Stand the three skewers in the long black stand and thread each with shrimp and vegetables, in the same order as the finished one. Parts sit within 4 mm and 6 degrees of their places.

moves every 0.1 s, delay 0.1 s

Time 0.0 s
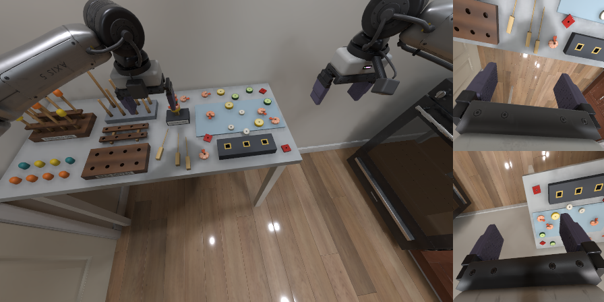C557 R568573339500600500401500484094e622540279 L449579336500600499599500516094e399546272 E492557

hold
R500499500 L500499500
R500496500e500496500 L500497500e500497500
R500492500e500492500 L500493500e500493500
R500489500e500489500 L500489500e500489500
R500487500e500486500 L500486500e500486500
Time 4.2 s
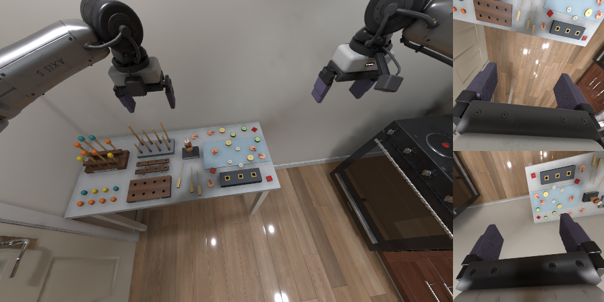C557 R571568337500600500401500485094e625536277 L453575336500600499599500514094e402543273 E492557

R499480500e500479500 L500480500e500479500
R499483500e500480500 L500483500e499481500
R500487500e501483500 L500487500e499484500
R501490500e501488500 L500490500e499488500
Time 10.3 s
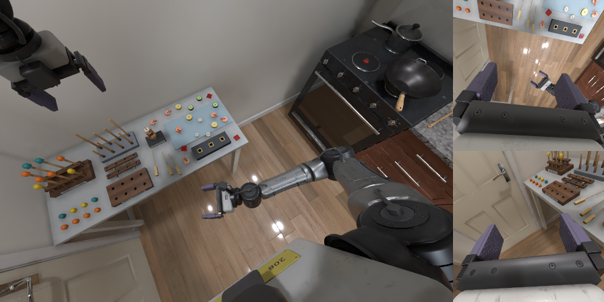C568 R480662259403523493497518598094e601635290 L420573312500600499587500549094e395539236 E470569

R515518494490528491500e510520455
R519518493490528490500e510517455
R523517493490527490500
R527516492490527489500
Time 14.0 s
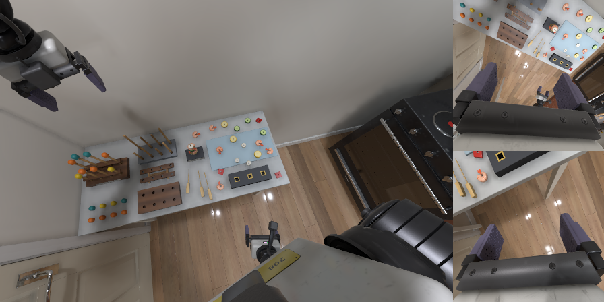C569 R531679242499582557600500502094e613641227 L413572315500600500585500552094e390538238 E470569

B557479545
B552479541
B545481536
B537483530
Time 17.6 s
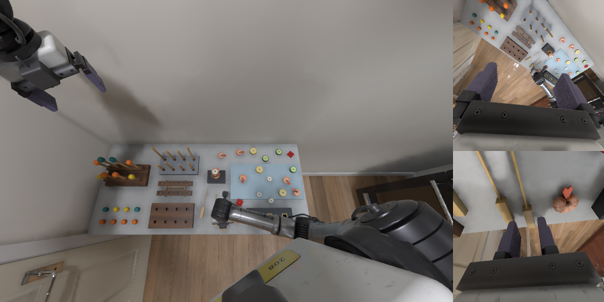C568 R495717245501597474600500506030e572657238 L416572315500600499586500550094e392538238 E470569

R501519500
R500517500
R499514500
R500508500
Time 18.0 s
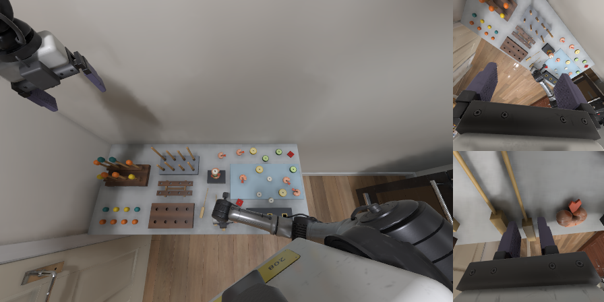C568 R495725245502597474600500506030e571657238 L416572315500600499586500550094e392538238 E470569

hold
hold
R500500499500500500470
hold
R500500500
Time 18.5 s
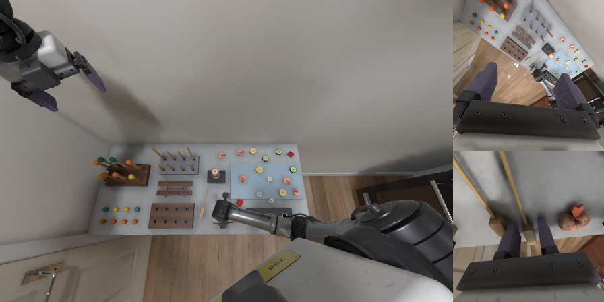C568 R495727245501597474600500506030e570657238 L416572315500600499586500550094e392538238 E470569

hold
hold
hold
hold
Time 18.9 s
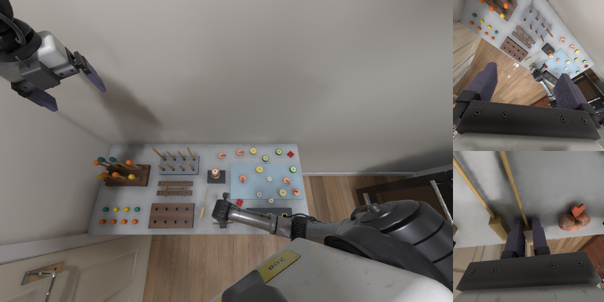C568 R495727245501597474600500506015e570657238 L416572315500600499586500550094e392538238 E470569

hold
R502489500501500500500
R506479501503500500500
R516474503509500500500
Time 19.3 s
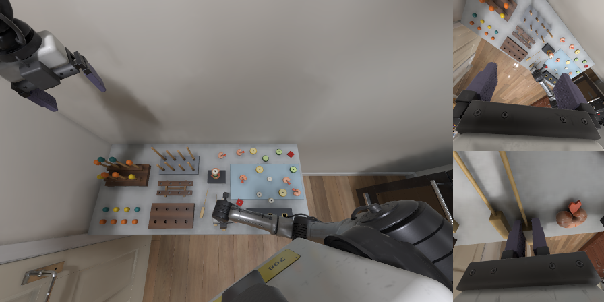C568 R496723245501597476600500506015e571657238 L416572315500600499586500550094e392538238 E470569

R525475505515500501500e534495490
R531478505518501501500
R532480506518501501500
R532481506519501501500
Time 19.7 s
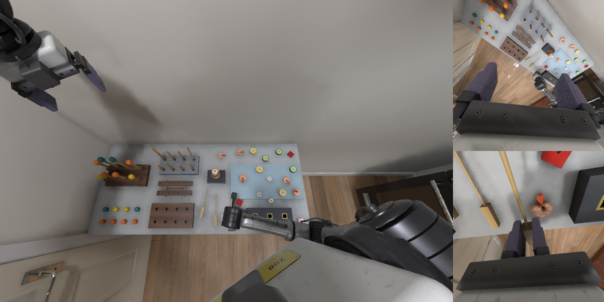C568 R506713247500600497600500505015e584655235 L416572315500600499586500550094e392538238 E470569

R532482505519501500500
R531483503519500500500
R531484504519500501500
R532486504519501501500
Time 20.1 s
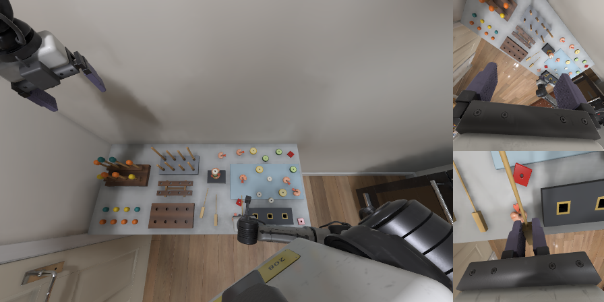C568 R520705249499597524600500505015e599650232 L416572315500600499586500550094e392538238 E470569

R532488503518501500500
R532490502518501500500
R533492502519500500500
R532495502519500501500
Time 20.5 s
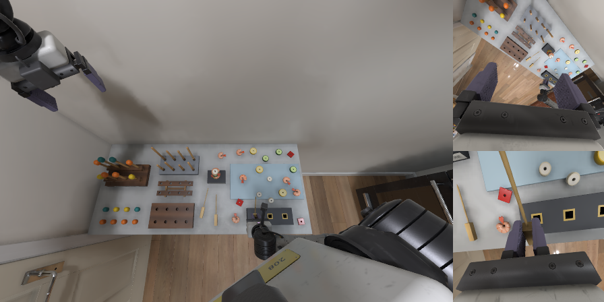C568 R534701251499587549600500503015e613643230 L416572315500600499586500550094e392538238 E470569

R532496502519501501500
R532498501519501500500
R532500501519501500500
R532502501519501500500
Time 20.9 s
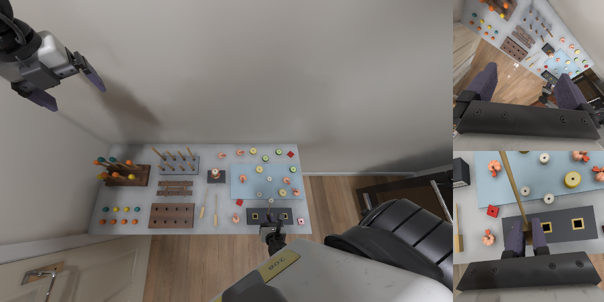C568 R546699251498572569600500503015e622636228 L416572315500600499586500550094e392538238 E470569

R533504501519501500500
R533505500518500500500
R532506500518500500500
R532507500518501500500
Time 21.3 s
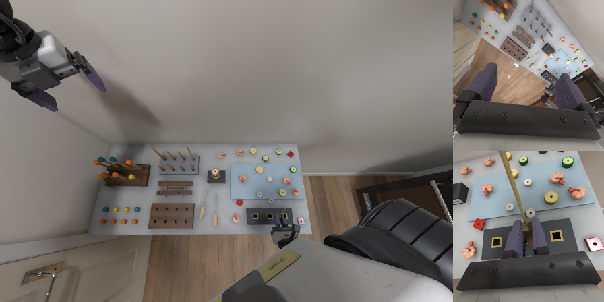C568 R561701252498548588600500502015e627632227 L416572315500600499586500550094e392538238 E470569

R529509500517501500500
R522512500513501500500
R513514500508501500500
R505510500
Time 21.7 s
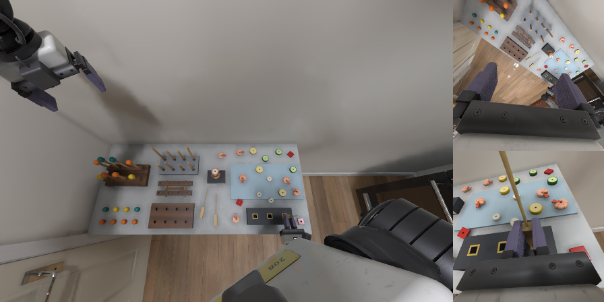C568 R572705252499527596600500501015e626633226 L416572315500600499586500550094e392538238 E470569

R502504500
R501501501500500500500
R500500500
hold
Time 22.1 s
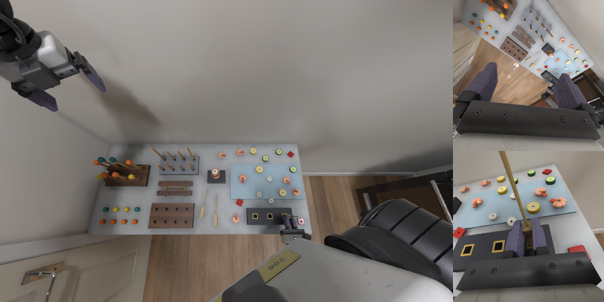C568 R573707252499526597600500501015e624634225 L416572315500600499586500550094e392538238 E470569

R500502500
R500504501
R499506501
R499506500
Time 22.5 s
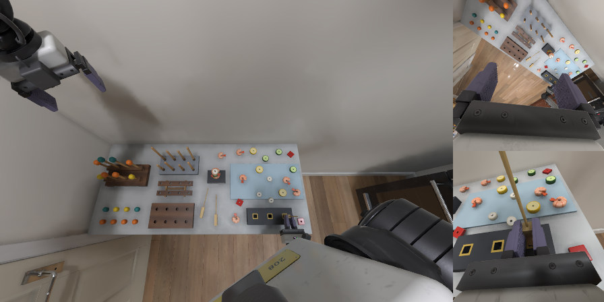C568 R573708252499526597600500501015e624634225 L416572315500600499586500550094e392538238 E470569

R499506500
R500506500
R500506500
R500505500
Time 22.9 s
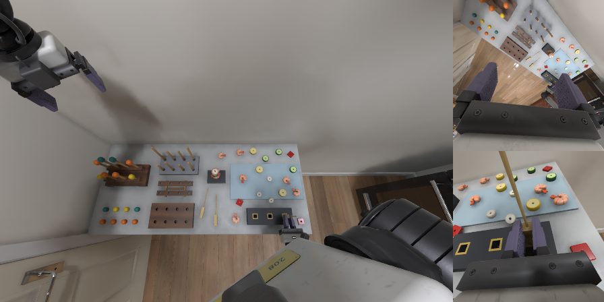C568 R573711252499526597600500501015e622636225 L416572315500600499586500550094e392538238 E470569

R500506500
R500506500
R500506500
R500506500
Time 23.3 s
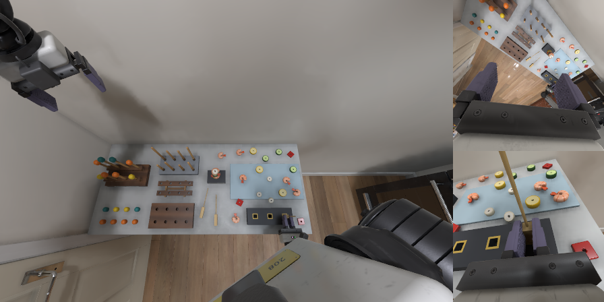C568 R573713252499526597600500501015e621637225 L416572315500600499586500550094e392538238 E470569

R500504500
R500502500
hold
hold
R500500500500500500515
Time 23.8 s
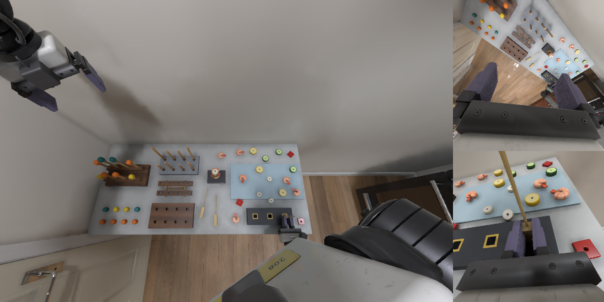C568 R573715252499526597600500501015e619638225 L416572315500600499586500550094e392538238 E470569

hold
hold
hold
hold
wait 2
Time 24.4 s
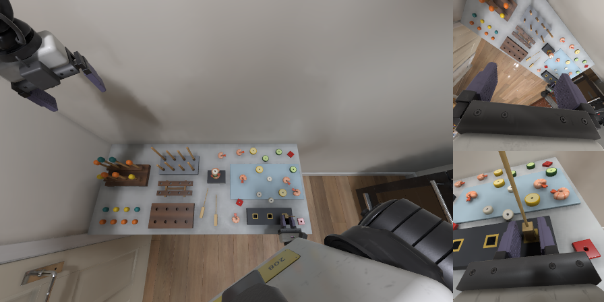C568 R573715252499526597600500501030e619638225 L416572315500600499586500550094e392538238 E470569

hold
hold
hold
hold
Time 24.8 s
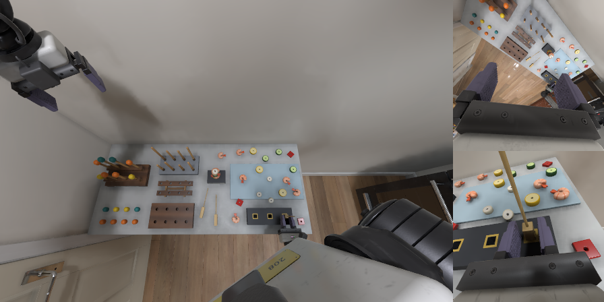C568 R573715252499526597600500501030e619638225 L416572315500600499586500550094e392538238 E470569

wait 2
R500495489
R498491479499500500500
R489490474494500500500
R478490478489500500500
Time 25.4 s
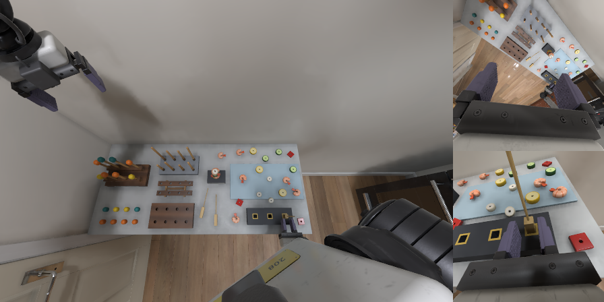C568 R572712246499528596600500501030e620637223 L416572315500600499586500550094e392538238 E470569

R469494488485500500500
R465500498482500500500
R463502505481500500500
R463502506481500500500
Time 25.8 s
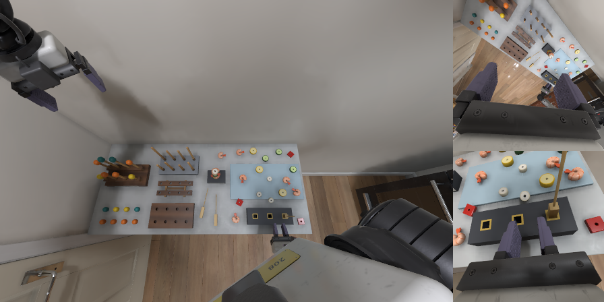C568 R559711242500549587600500500030e620636220 L416572315500600499586500550094e392538238 E470569

R463502504481500500500
R463502504481500500500e487511505
R463502505481500500500
R464503505481500500500
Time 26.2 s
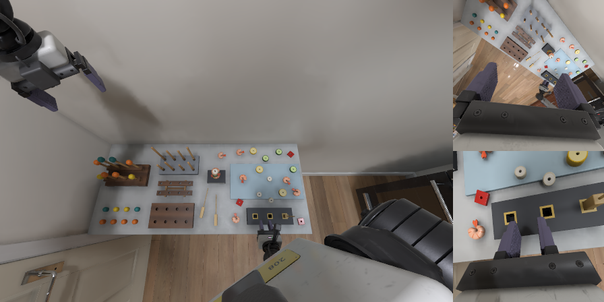C568 R543712244500571570600500500030e616639220 L416572315500600499586500550094e392538238 E470569

R463503504481500501500
R462502505481500501500
R463502505481500500500
R463502504481500500500
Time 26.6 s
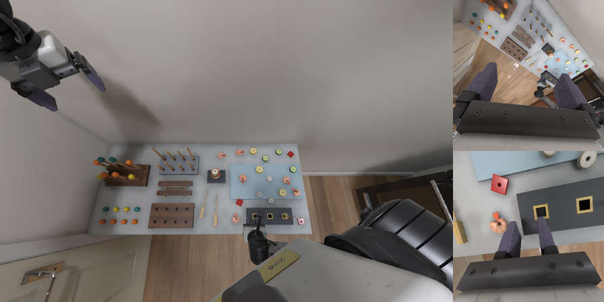C568 R528713246500588548600500500030e607645223 L416572315500600499586500550094e392538238 E470569

R464502504481500500500
R464503505481500500500
R463503505481500500500
R463502504481500500500
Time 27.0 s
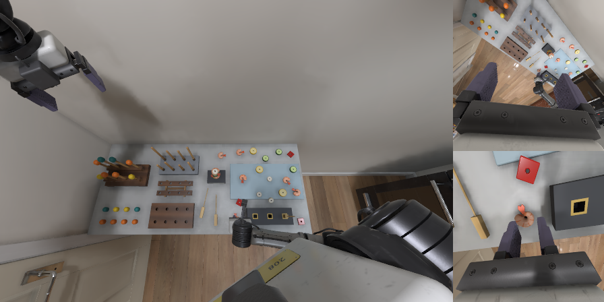C568 R512714248500598522600500500030e593651227 L416572315500600499586500550094e392538238 E470569

R463502504481500500500
R464502505481500500500
R464502505481500500500
R465501504482500500500
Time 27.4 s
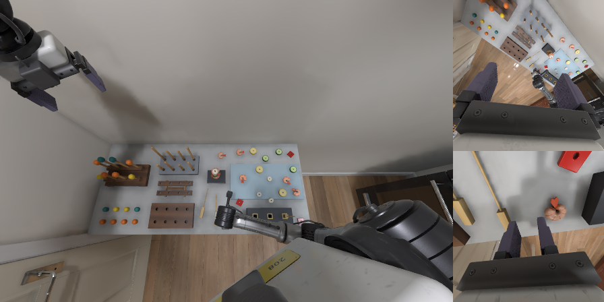C568 R496715250500600494600500500030e577656232 L416572315500600499586500550094e392538238 E470569

R472501503485500500500
R480501502489500500500
R491501501
R497500500
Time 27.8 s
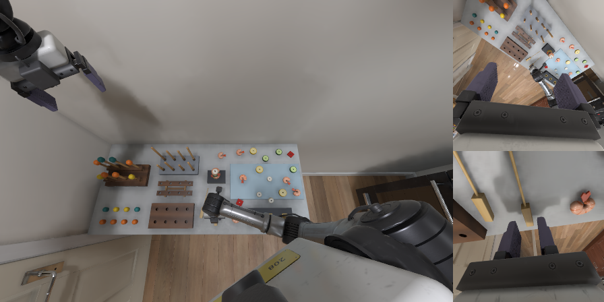C568 R486715251501597475600500501030e563657238 L416572315500600499586500550094e392538238 E470569

hold
R500500500
R500501500
R501508500
R501516500
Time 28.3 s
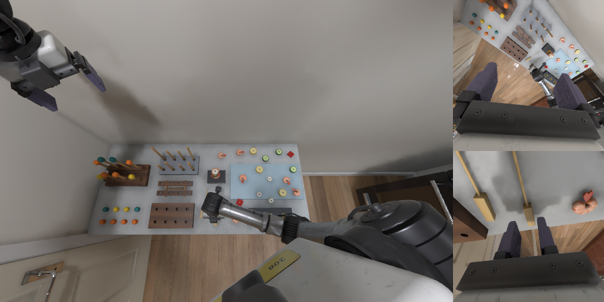C568 R485715251500597474600500501030e562657238 L416572315500600499586500550094e392538238 E470569

R500519500e496499499
R500518499e495499498
R500517499
R501515501
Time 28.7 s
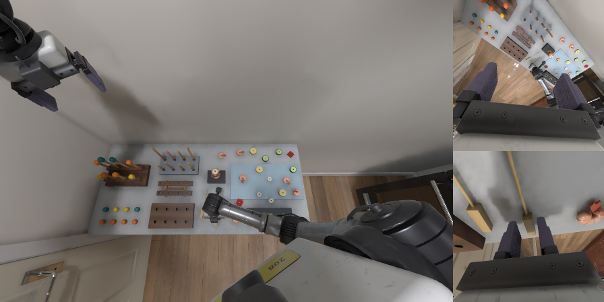C568 R485723251500597474600500501030e560657238 L416572315500600499586500550094e392538238 E470569

R500508501
hold
hold
R500500500500500500470
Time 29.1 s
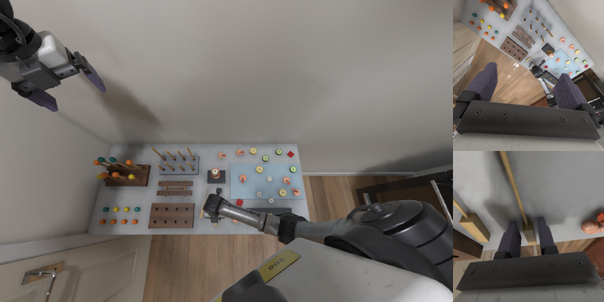C568 R485727251501597475600500501030e559657239 L416572315500600499586500550094e392539238 E470569

hold
hold
hold
hold
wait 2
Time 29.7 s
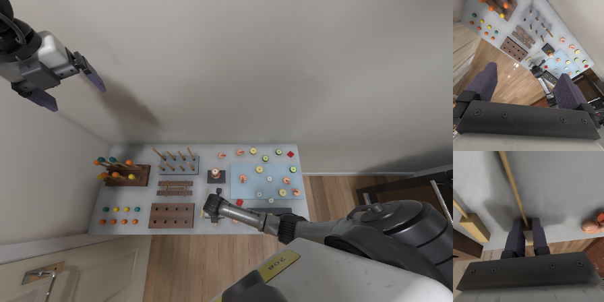C568 R485727251501597474600500501015e559657239 L416572315500600499586500550094e392538238 E470569

hold
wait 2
R502489500501500500500
R506479501503500500500
R515475502509500500500
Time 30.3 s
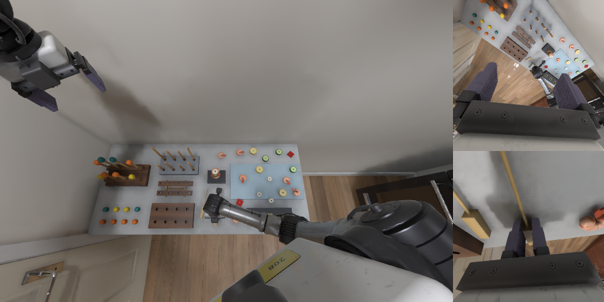C568 R486723251500597476600500501015e560657238 L416572315500600499586500550094e392539238 E470569

R522475503515500500500
R527477503518500500500
R528479503519500500500e535496488
R528482503519500500500e533495488
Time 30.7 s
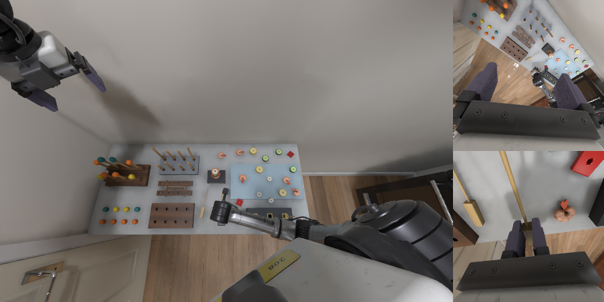C568 R495713252500600497600500501015e572656235 L416572315500600499586500550094e392538238 E470569

R528483502519500500500e532494490
R528484502519500500500
R528485501519500500500
R528487501518500500500
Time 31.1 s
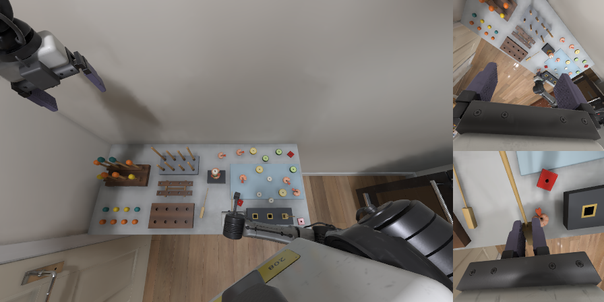C568 R506707253499598521600500501015e586654231 L416572315500600499586500550094e392538238 E470569

R529489501518500499500
R529491501519500499500
R528492500519500500500
R528494499519500500500
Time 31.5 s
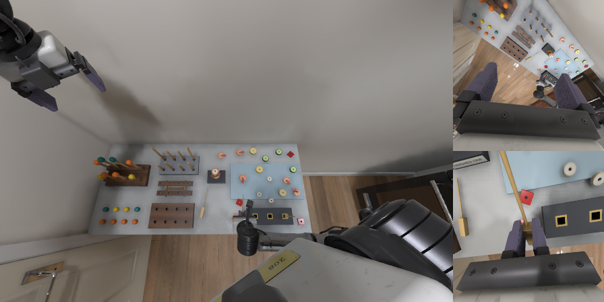C568 R518702254500588547600500501015e599650229 L416572315500600499586500550094e392538238 E470569

R528496499519500500500
R528498499519500500500
R529499499519500500500
R529501498518500500500
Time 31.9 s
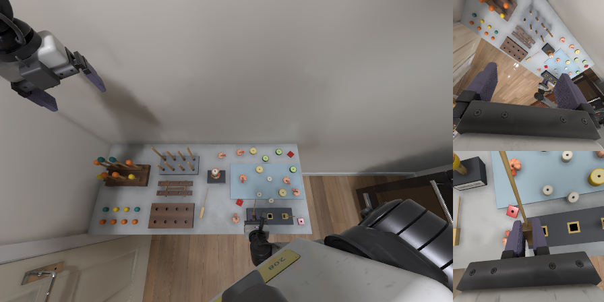C568 R531700253499570572600500501015e609645227 L416572315500600499586500550094e392538238 E470569

R529503498518500500500
R528505498519500500500
R528506498519500500500
R528507498518500500500
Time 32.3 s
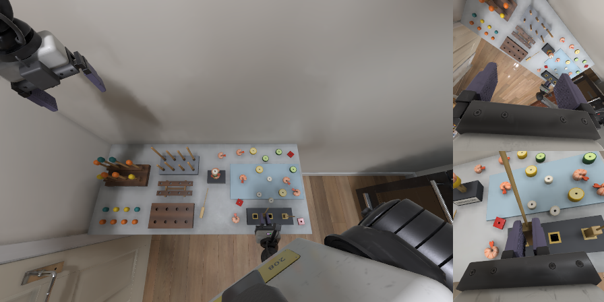C568 R544701252499548588600500501015e615641226 L416572315500600499586500550094e392538238 E470569

R527508498517500499500
R520512498512500499500
R512515499508501500500
R505510500
